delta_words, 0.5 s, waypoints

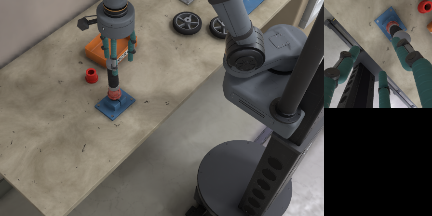R -91 989 857, -2 100 -1, -80 -1 60, 66. Base. Camera 2064, 3 82 57, 100 -4 0

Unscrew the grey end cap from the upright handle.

R left 30 down 27 away 47 cw 37
